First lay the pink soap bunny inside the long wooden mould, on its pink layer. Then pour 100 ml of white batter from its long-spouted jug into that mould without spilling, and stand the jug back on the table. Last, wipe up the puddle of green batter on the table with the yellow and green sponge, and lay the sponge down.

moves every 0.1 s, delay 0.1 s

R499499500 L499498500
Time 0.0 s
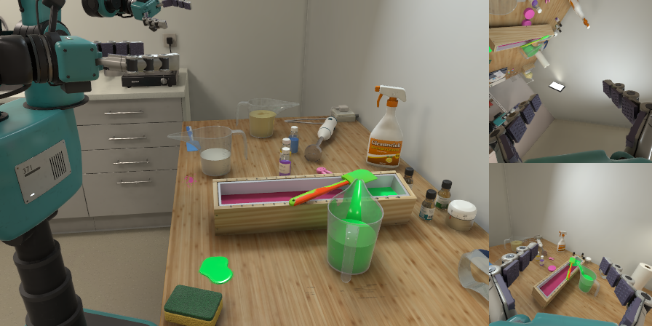C525 R465524409579507561561503421116e365447411 L448520567585513449552463577116e370445530

R499500500 L499500500
R498505500e501507499 L498505499e500507500
R498512499e500514500 L498513499e500514500
R498520499e501522499 L498521499e500522501
R499527499e504527497 L499527500e501526504
R499530500e506529496 L499529500e502528505
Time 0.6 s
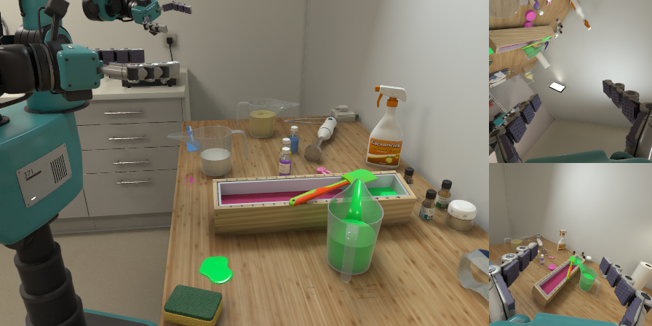C525 R465528409579507561561503421116e365451411 L448524567585513449552463577116e371449530

R499530500e505529496 L499529500e502528504
R499527500e502528498 L499527500e501527502
R498525500e501527499 L498526500e500527501
R498525500e500527500 L498525500e500527500
R498526500e501528499 L498526500e500527501
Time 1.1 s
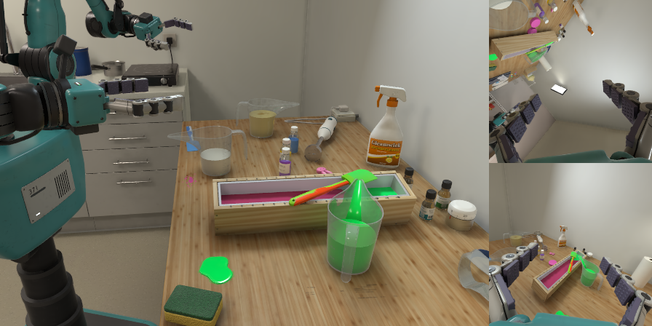C525 R465541409579507561561503421116e367463410 L448537567585513449552463577116e371461532

R499526499e501528499 L499525499e500527500
R499526499e501528499 L499525499e500527500
R499525499e500527500 L499525499e500527499
R499525500e501527499 L498525500e500527501
R499525500e500527500 L498525500e500527500
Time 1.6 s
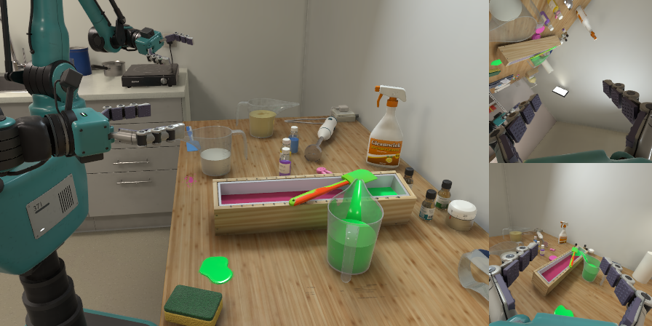C525 R465552409579507561561503421116e367475410 L448548567585513449552463577116e371472532

R499522500e497526502 L499522500e499526497
R498516500e495521504 L499516500e498522494
Re495513504 Le498514495
R498502499
hold
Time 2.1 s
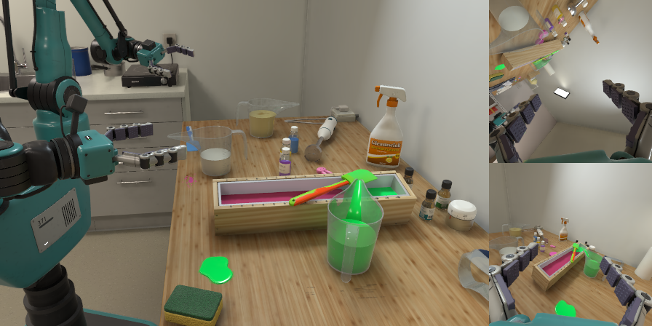C525 R465561409579507561561503421116e365484411 L448557567585513449552463577116e370482530

hold
hold
R499499500
hold
L509504496500502504495
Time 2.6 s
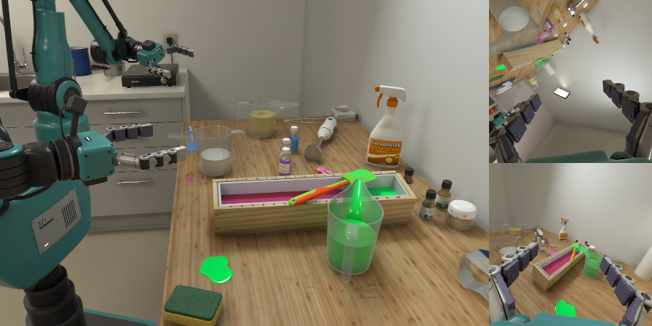C525 R465561409579507561561503421116e365485411 L448557567585513449552463577116e370483530

L527512490499504510500
L544520485499507516490
L554524482500508520500
L556525482502508521494
L556525481503507521500
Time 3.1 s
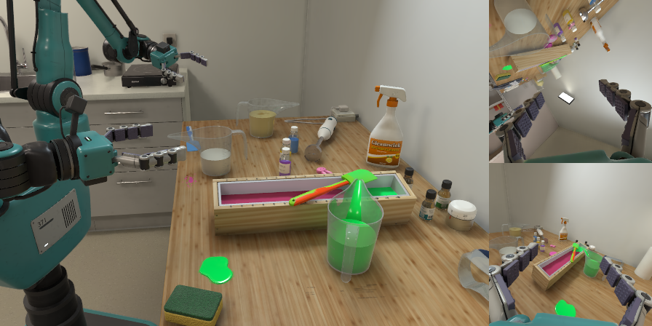C525 R465561409579507561561503421116e365485411 L461563563578526443562472573106e374483532

L556525481504507520495
L556525481505506519500
L557525482507506518496
L557525482508506518500
L557525482509505517495
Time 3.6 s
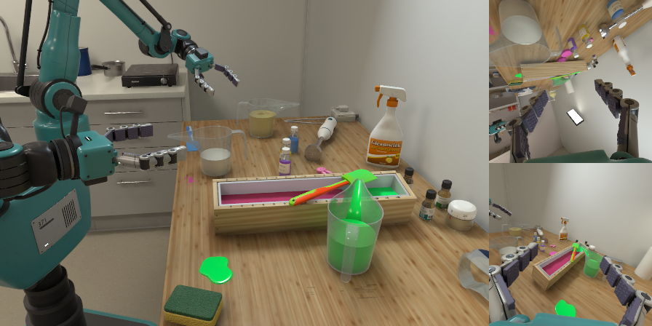C525 R465561409579507561561503421116e365485411 L485575555561550438575489565091e386486535

L556525482510505516500
L556525482511505515495
L556524482512505514500
L557524482513504513495
L557524482514504512500
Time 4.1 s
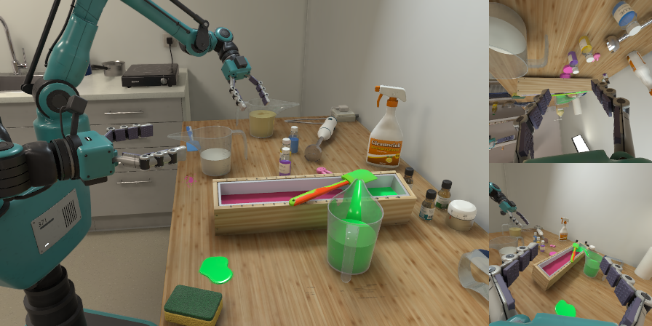C525 R465561409579507561561503421116e365485412 L510586548541571442582500557081e404494538

L557524482514504510495
L557524482515504508500
L556525482515504507495
L556525482516504505500
L554526483516504504495
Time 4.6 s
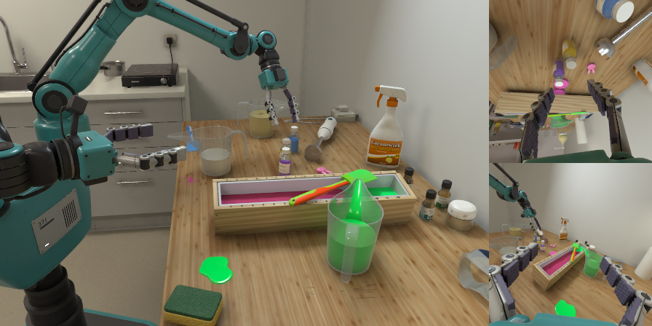C525 R465561409579507561561503421116e364485412 L534597541525586456586502552066e424507535

L552527483515504503500
L547529485514503502500
L541533486511502502500
L530534489508501501500
L517532492505501500500
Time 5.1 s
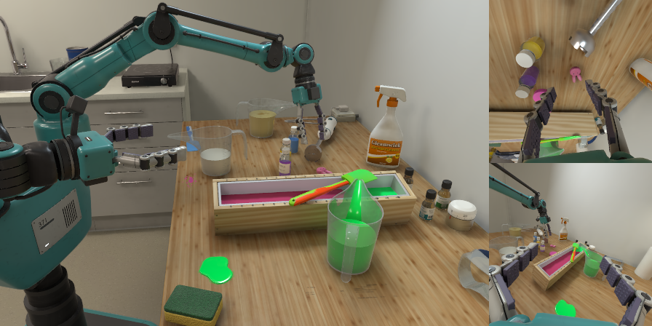C525 R465561409579507561561503421116e364485412 L556610534517595474589497546061e442529530

L507524495
hold
hold
hold
hold
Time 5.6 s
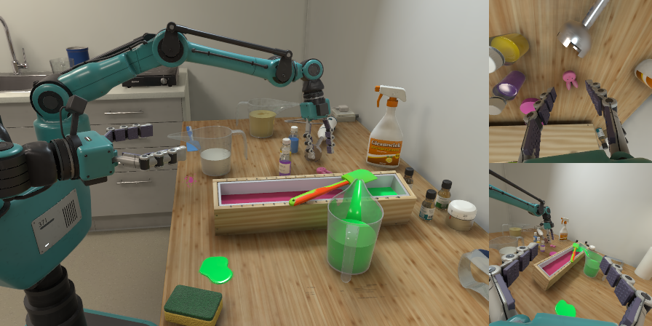C525 R465561409579507561561503421116e364485412 L561619532517596478589495545061e446538528

hold
hold
L498497500
L498496500
hold
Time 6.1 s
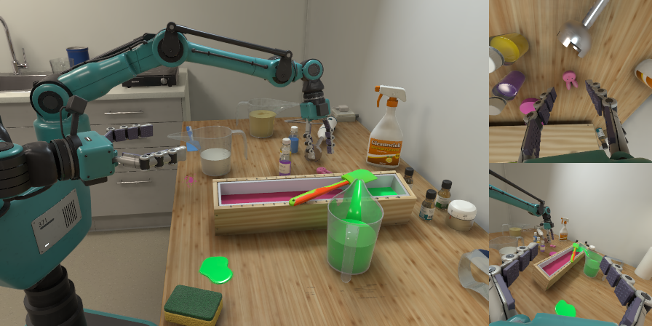C525 R465561409579507561561503421116e364485412 L561619532517596478589495545061e446538528

L498497500
hold
hold
hold
L500510498500499500500
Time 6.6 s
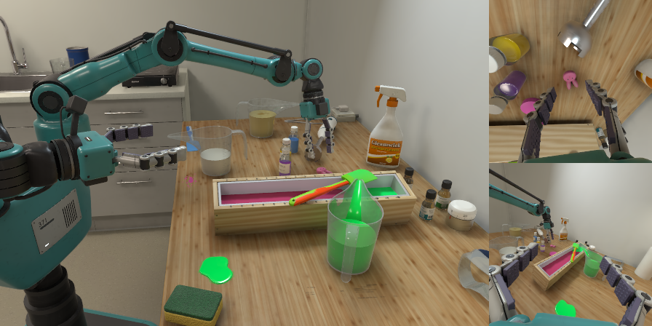C525 R465561409579507561561503421116e364485412 L561619532517596478589495545061e446537528

L501521496500497500500
L502529495500497500500
L502529495
L501522496500499500500
L500515497500499500500
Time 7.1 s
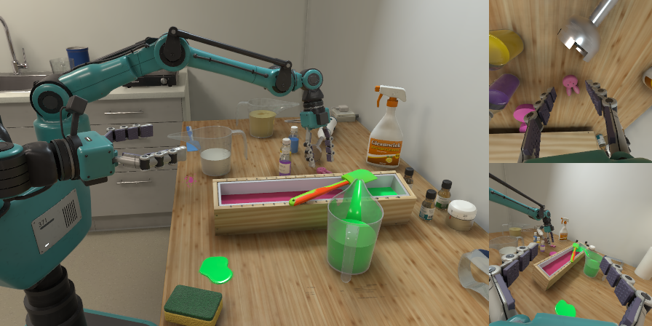C525 R465561409579507561561503421116e364485412 L561628530517596478588495548061e448541528

L500508498
L499503499
hold
hold
L499498500500500500466
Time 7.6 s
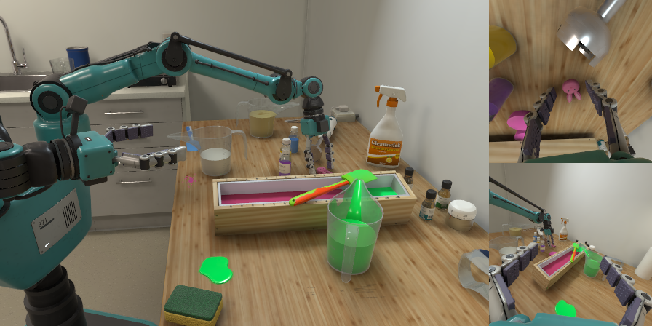C525 R465561409579507561561503421116e364485412 L562632530517596478587495549061e449544527

hold
hold
hold
L499498500
hold
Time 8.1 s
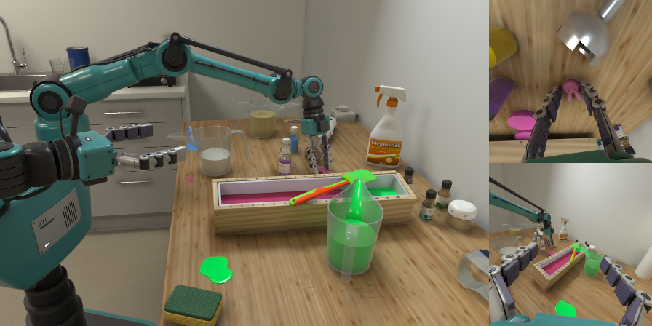C525 R465561409579507561561503421116e364485412 L562632530517596478587495549032e449544528

hold
hold
L497482501
L495466500
L488456492500502499500
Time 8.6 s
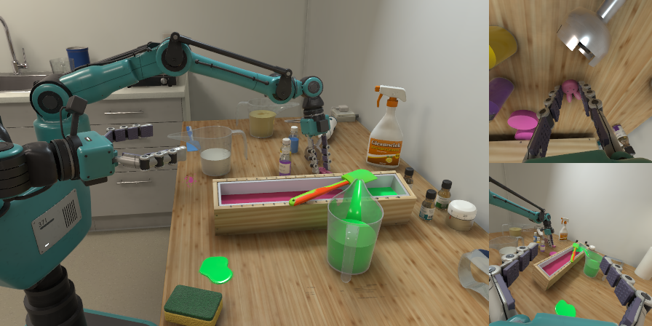C525 R465561409579507561561503421116e364485412 L562632530517596478587495549032e449543528

L480456479500504499500
L473460465500506500500
L468464456500507500500
L465468450500508501500
L463470448500509501500
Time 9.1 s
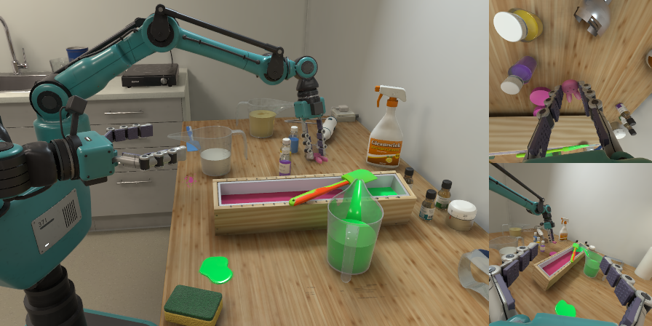C525 R465561409579507561561503421116e365485412 L554614520517596478590494544032e441525523

L462472447500509501500
L462473447499509500500
L462475447499509500500
L462477446499509500500
L462480446500509501500
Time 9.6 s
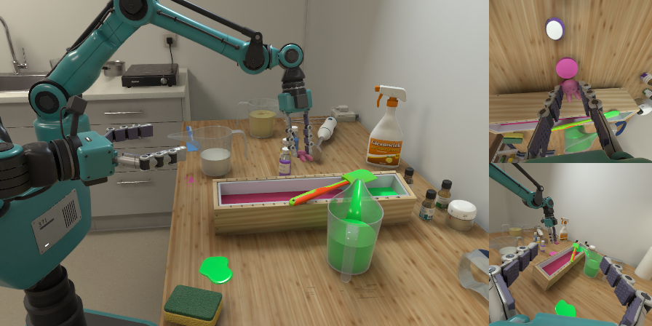C525 R465561409579507561561503421116e365485412 L538603498514596476595494532032e429508514

L461482445500509501500
L461485445500509501500
L461489445499509500500
L461492446499509500500
L463496449499508500500
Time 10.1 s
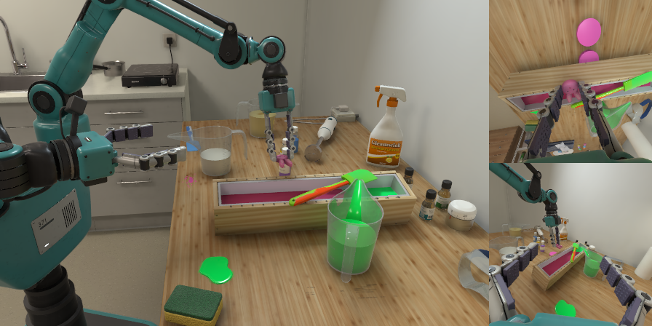C525 R465561409579507561561503421116e365485412 L522596474510596474598495519032e417499506

L469505459500507500500
L478514471500505501500
L488520485
L494520494
L498513499
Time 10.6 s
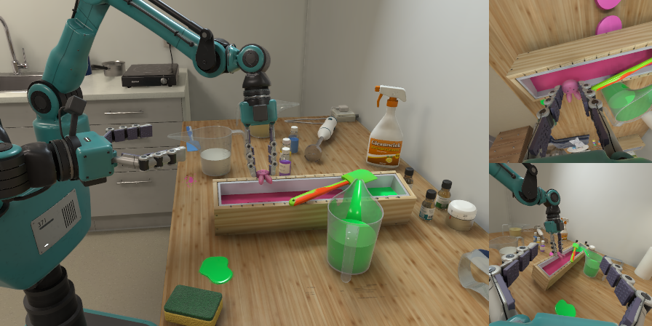C525 R465561409579507561561503421116e365485412 L510600458508596474599495510032e413496501

hold
L499500501
hold
hold
hold
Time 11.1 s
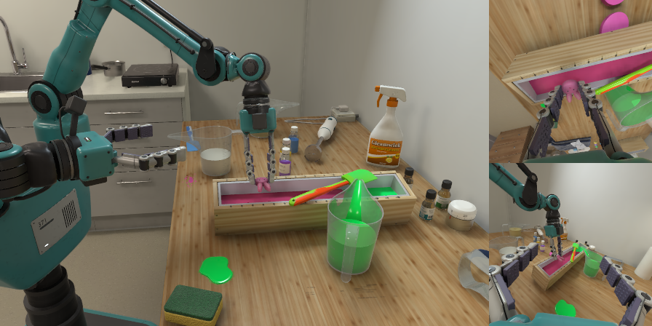C525 R465561409579507561561503421116e365485412 L510603458507596473599495510032e414497500

hold
hold
L499499501
hold
hold
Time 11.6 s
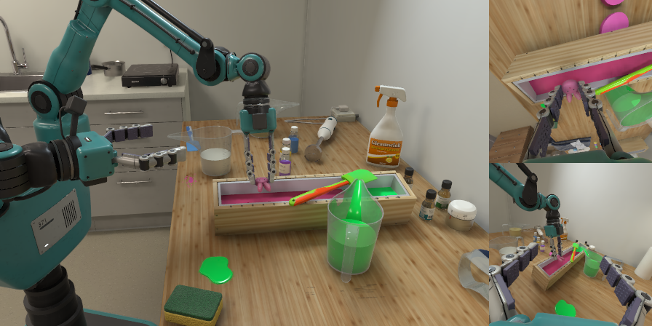C525 R465561409579507561561503421116e365485412 L510604458507596473599495510032e414497500

hold
L500510502
L500521503
L500527503
L499524503
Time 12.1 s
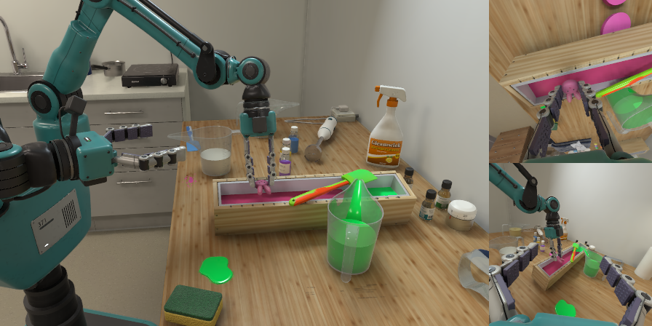C525 R465561409579507561561503421116e365485412 L510607458507596473599495510032e416499500

L499517502
L499510502
hold
L499501501500500500511
hold
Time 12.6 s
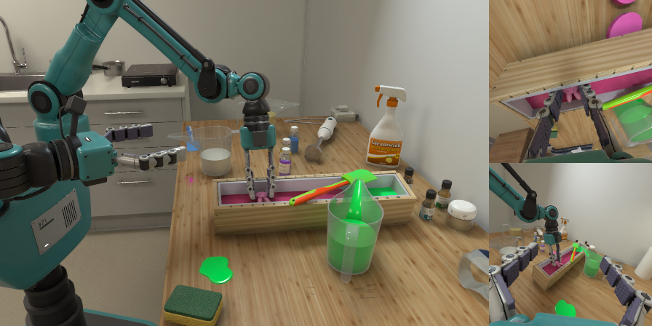C525 R465561409579507561561503421116e364485412 L510615459507596473599495510032e419501499

hold
hold
hold
hold
L499481500
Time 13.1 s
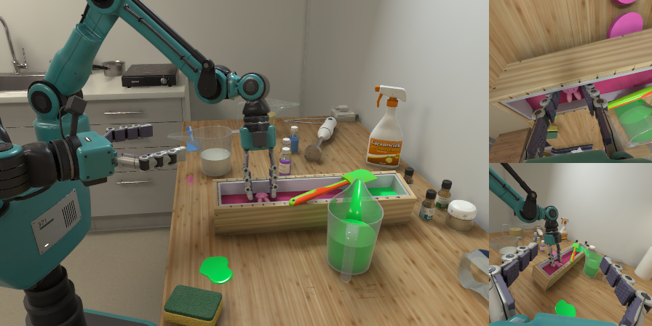C525 R465561409579507561561503421116e365485412 L510615459507596473599495510043e420501499

L499464500500501499500
L498453503501502499500
L497454508502505498500
L496464521504511497500
L495475533506516496500
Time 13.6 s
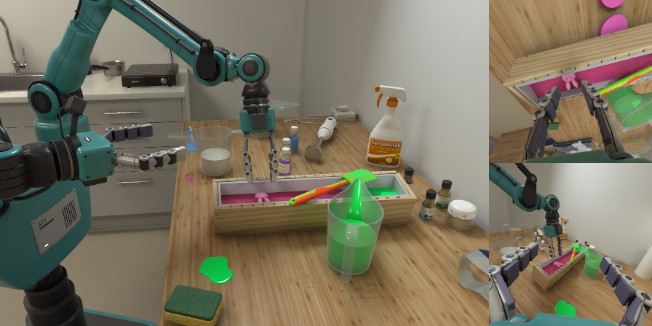C525 R465561409579507561561503421116e365485412 L510602459507596474600494507043e414497501

L494485542508520495500
L493490544509521494500
L493493545509522494500
L492494545509522494500
L492495545509522495500
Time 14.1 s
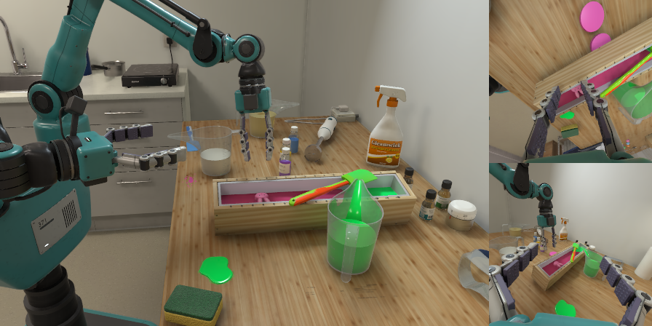C525 R465561409579507561561503421116e365485412 L508595475509598482597488479043e407492506

L493495545510521495500
L493494544510521495500
L493494544510522494500
L493494544510522494500
L493494544509522494500
